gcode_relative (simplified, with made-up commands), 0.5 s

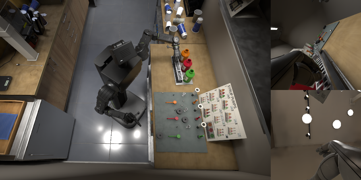R 352 -244 372, 80 -18 57, -57 3 82, 81, tips 13 -10 103, 18 89 104, 3 90 105, -11 90 102, -24 88 86. L 282 554 74, 42 -13 -90, -51 78 -36, 0, tips 13 -36 104, 19 -46 105, 6 -46 105, -9 -36 47, -18 -35 43. Base. Camera 470 -397 1275, -26 33 -91, 81 59 -1

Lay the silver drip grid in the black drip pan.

T2 G91 G1 X1.3 Y-0.9 Z-14.4 A-0.3 B-0.3 C-1.5 S0.0
